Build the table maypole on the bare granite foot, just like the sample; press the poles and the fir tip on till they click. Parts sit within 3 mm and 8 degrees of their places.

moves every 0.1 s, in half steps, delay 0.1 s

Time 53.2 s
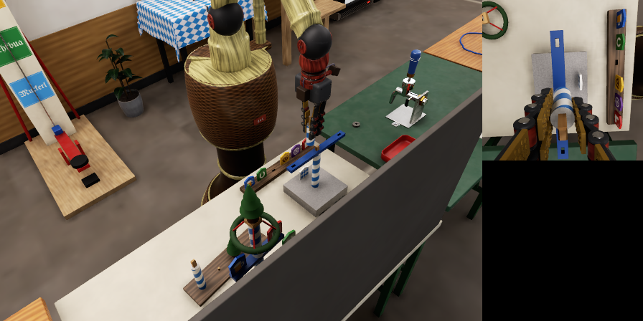C544 R534676457500600500438500578022e495540528

R509500505
hold
hold
hold
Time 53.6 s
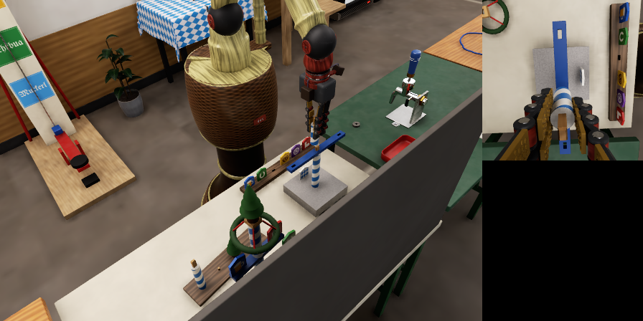C544 R535676458501600500438500578022e495541528

R497498501
hold
R496498501
hold
R496498501
hold
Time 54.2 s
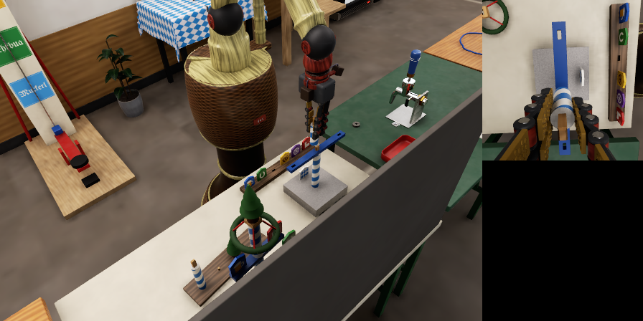C544 R535676457501600500438500578022e495541528

hold
R504498506
R511502510
R515510513499500502500
